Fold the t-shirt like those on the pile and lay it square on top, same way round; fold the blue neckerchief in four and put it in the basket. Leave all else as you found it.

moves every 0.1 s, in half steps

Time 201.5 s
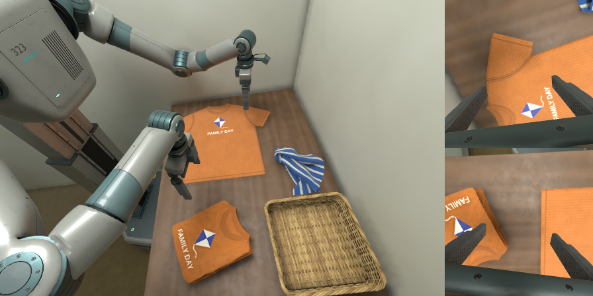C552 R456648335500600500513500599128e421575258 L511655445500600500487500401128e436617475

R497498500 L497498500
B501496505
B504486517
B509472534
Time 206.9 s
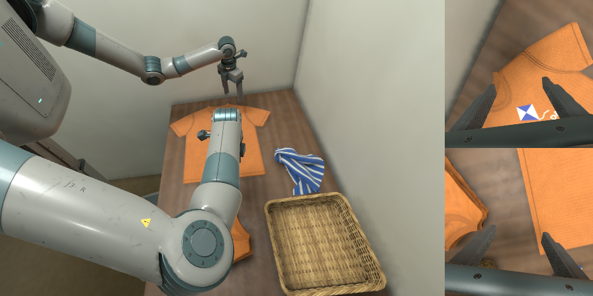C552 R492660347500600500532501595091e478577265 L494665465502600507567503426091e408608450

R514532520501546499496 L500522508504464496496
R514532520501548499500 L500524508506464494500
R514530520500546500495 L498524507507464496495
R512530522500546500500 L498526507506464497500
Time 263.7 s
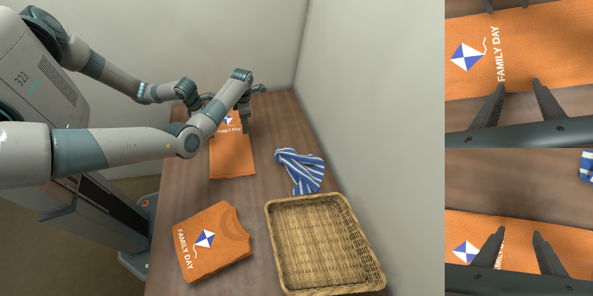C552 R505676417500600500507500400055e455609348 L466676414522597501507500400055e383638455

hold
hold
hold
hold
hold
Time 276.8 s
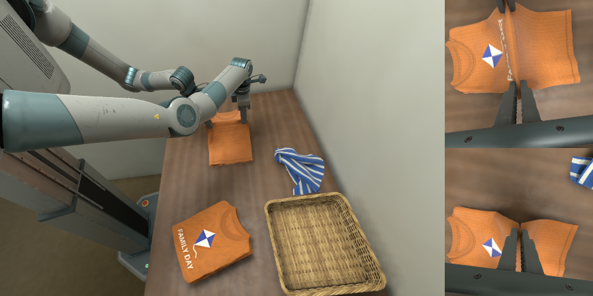C552 R505664417500600500507500400008e458585346 L466664414522597502507500400009e379617454

R500488486513500502500e514520454 L500488486511500500500
R499482479517500500500e522528433 L501482480518500502500
R499478473523500501500e528530413 L502478476523500501500
R498474472524500502500e526528409 L502472473525500501500
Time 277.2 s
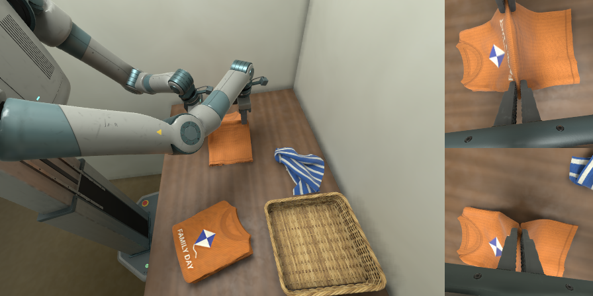C552 R505662414500599511507511401008e461590335 L466661411522597512507511401009e383618451

R499472470527500502500e519528410 L501470472527500502500
R499470470528500504500e509532414 L501468472528500504500
R499468470527500502500 L501468469527500502500e567486472
R499468473524500502500 L501470469523500501500e594454515
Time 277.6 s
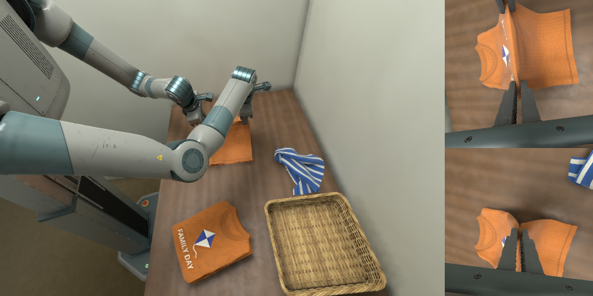C552 R505657409499596526507526404008e463596320 L466656406521594527507526404009e392617444

R499470476520500503500 L502470473520500501500e626414557
R499470479517500503500 L499472482517500503500e640390566
R501470480514500503500 L498472486514500503500e635386549
R501466480513500502500 L496468487511500503500e612398528
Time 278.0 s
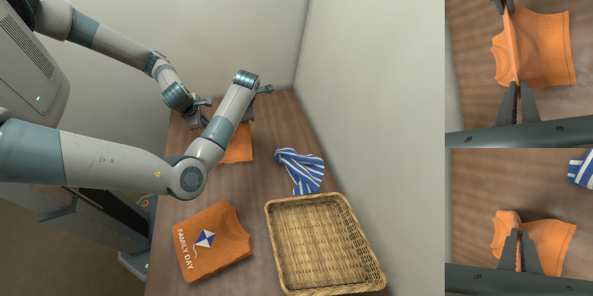C552 R506652406498593536506536407008e462599310 L467651402521590537506537407009e414602452

R499466479508500500500 L496466484508498503500e593412514
R496462482508500500500 L496462484506498503500e581422504
R498460483 L498460483506500503500e572426498
R499458484506500500500 L499456484e568428493
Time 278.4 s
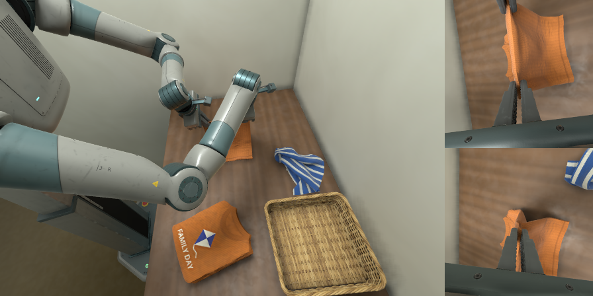C552 R506646402498592540506540409008e463600305 L467645400521589541506541409008e429588454

R500454486506500500500 L499456484504500502500e562430490
R500454483506500500500 L499454484504498502500e560430487
R499452482 L498452483504498502500e556432483
R499450484504500502500 L498450483504500502500e551432482
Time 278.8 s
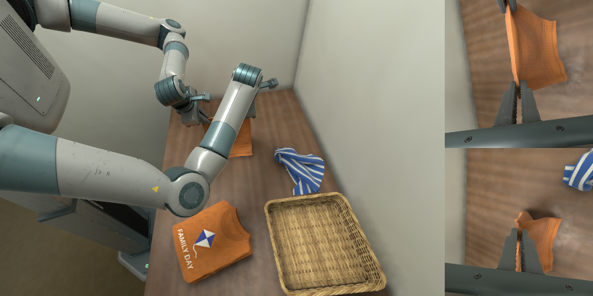C552 R506638400498591542506543410008e464599301 L467637397520588543507543410008e439576451

R498450486504500502500 L499450484504500502500e546436481
R499450487504500502500 L498452486504500502500e542438480
R499452487 L499452487504500502500e536442483
R499454487503498500500 L499454487e533444482
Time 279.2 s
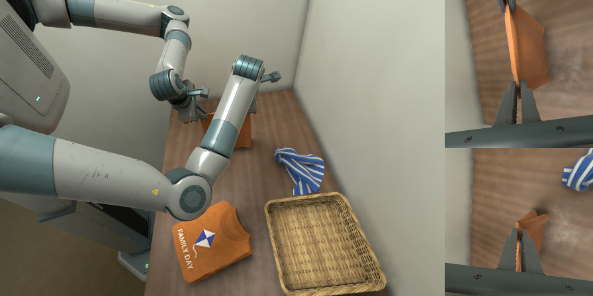C552 R506630397497590544506544411008e466597299 L467629395520587545506545411008e446565448

R497456489 L499454487503500500500e532444484
R497458489503500500500 L499458490e529444484
R499460490503500500500 L497460491503500500500e524448485
R497464491504500502500 L497466491e520454486
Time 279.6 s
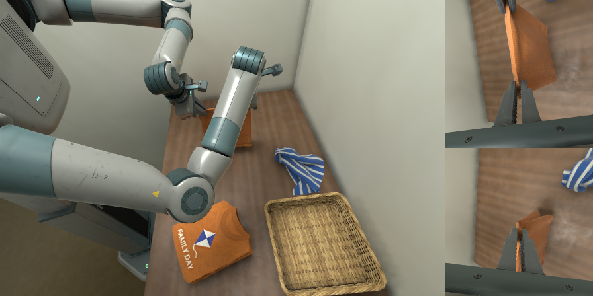C552 R506623396497589546506546411008e467596298 L467622393520586546506546412008e451556446

R499470493 L496470493e517458489
R497474494 L497474494501500501500e516460491
R497478497 L499478496e513462493
R497484500 L499484499e509472495
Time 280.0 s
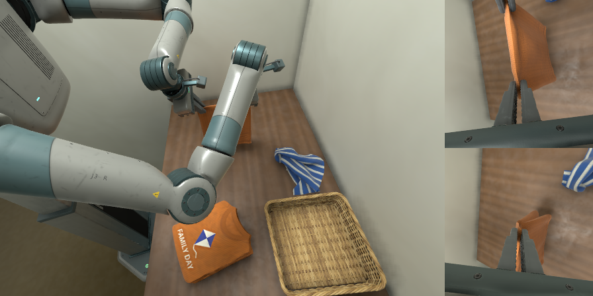C552 R506619395496588547506547412008e469594297 L467618392519586547506547412008e454549444

hold
R497496500
hold
L497498500
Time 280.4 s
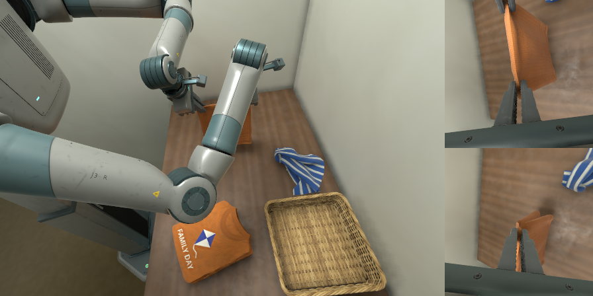C552 R506618395496588547506547412008e469594297 L467618392519586547506547412008e455547444

L497498500501500499500
hold
hold
hold
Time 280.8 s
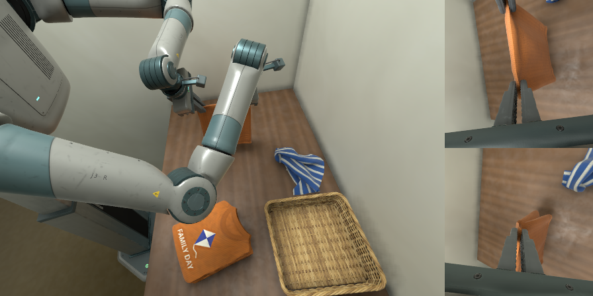C552 R506618395496588547506547412008e469594297 L467618392520586547506547412008e455547443

hold
hold
hold
hold
hold
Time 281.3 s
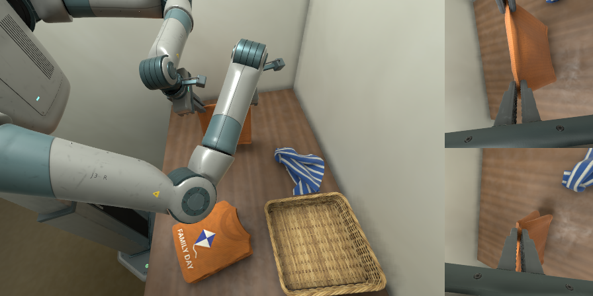C552 R506618395496588547506547412008e469594297 L467618392520586547506547412008e455547443

hold
hold
B500501497
B499503489
B498506476
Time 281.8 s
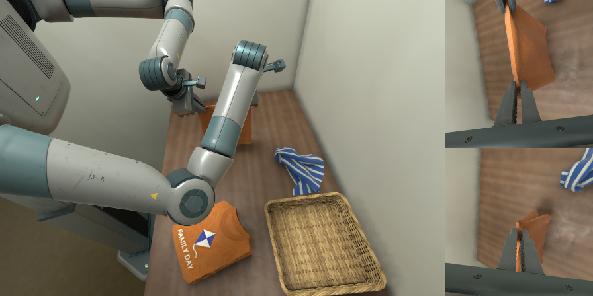C552 R507619392497588547504547412008e468594296 L468618390520586547504547412008e456547443

B497509463
R494496500501500499500 B497511452
B496514443
R497498500 B496516434
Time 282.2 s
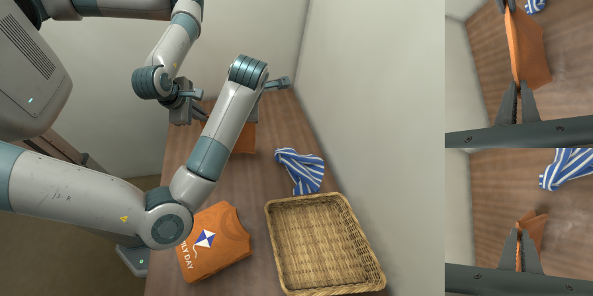C552 R509618374505588547491547412008e458594285 L471618378527586543491547412008e465547433

B496518427
B496519423
B495519421
B495519420
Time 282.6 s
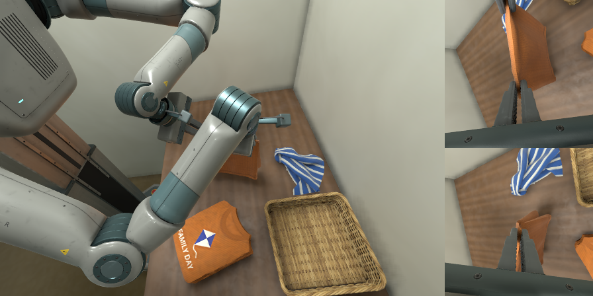C552 R508619346515588545472547416008e439594272 L471618358536586536472547417008e478547413

B495519422
B495518426
B496516433
B497514441
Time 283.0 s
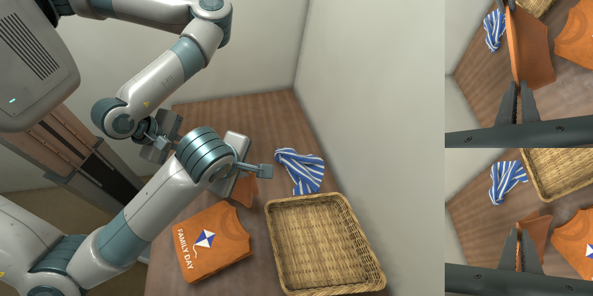C552 R501618321524588541455547424008e417594262 L468618341543586528455547424008e486547392

B497512451
B497509462
B498506475
B499503487
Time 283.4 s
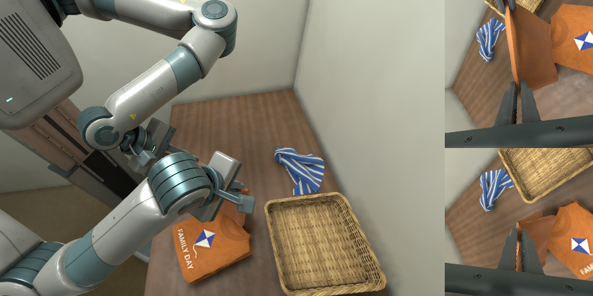C552 R496618310528588538448547429008e405594259 L465618333546586524448547429008e489547380

hold
hold
hold
hold
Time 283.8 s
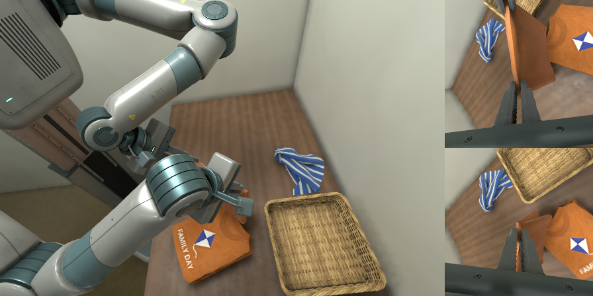C552 R496619309528588538448547429008e404594259 L465618332546586523447547429008e489547380

hold
hold
hold
hold
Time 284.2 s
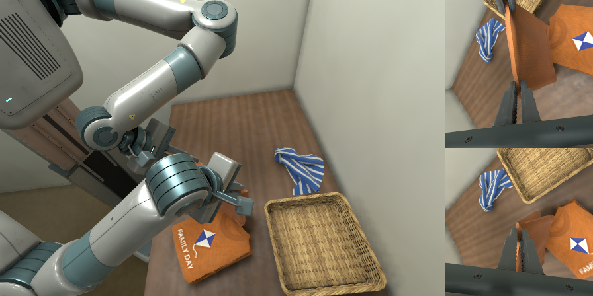C552 R496618309528588538448547429008e404594259 L465618332546586523447547429008e489547380

hold
hold
hold
hold
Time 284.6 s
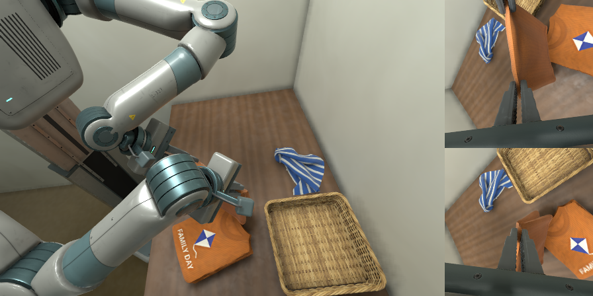C552 R496618309528588538448547429008e404594259 L465618332546586523447547429008e489547380

hold
hold
hold
hold
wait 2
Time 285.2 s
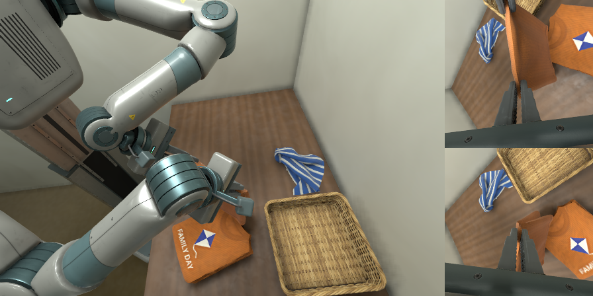C552 R496618309528588538448547429008e404594259 L465618332546586523447547429008e489547380

hold
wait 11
R501498499500502500500 L504498502500502500500e503486500
R504496496500504500500 L510496502500504500500e506478503
R509496495500508500500 L517496500500508500500e510462504
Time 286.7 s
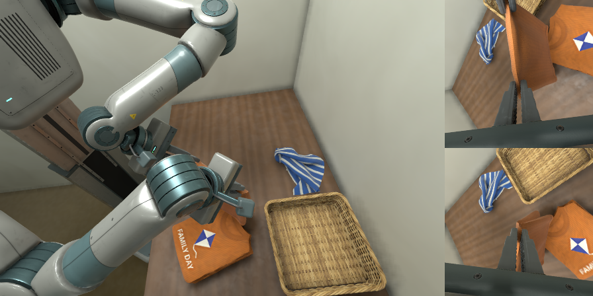C552 R497618309529588538447547430008e404594259 L466618332546586523446547430008e489546380

R512494492501510499500 L521494499500510500500e510458504
R514494492501512499500 L527494499501512499500e512458510
R516494488501514499500 L531494501501514499500e512456513
R520494486500516500500 L535494500500516500500e511446512
